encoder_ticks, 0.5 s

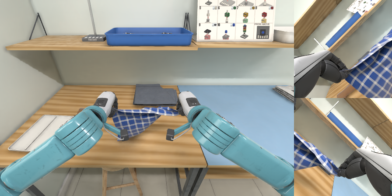R joints 57 30 -51 128 -2 -89 57, 568 -123 1000, 57 1 -82, 82 1 57, 0, tips 13 41 125, 20 50 125, 4 48 125. L joints 55 29 -48 129 -4 -90 54, 566 124 1001, 57 0 -82, -82 -1 -57, 0, tips 16 -43 123, 21 -54 125, 4 -54 124. Torso joints 244. Base. Head 0 34. Camera 183 0 1316, 83 0 -56, 0 -100 0
2694,2394,1473,3507,2026,1037,2694,0,13,41,125,20,50,125,4,48,125,2671,2372,1497,3511,2003,1022,2668,0,16,-43,123,21,-54,125,4,-54,124,244,0,0,2048,2048,2439

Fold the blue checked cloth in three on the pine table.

2696,2393,1474,3507,2027,1034,2692,0,16,58,119,20,40,121,4,44,123,2674,2373,1501,3509,2009,1022,2665,0,17,-52,119,21,-46,122,4,-52,123,244,0,0,2048,2050,2439
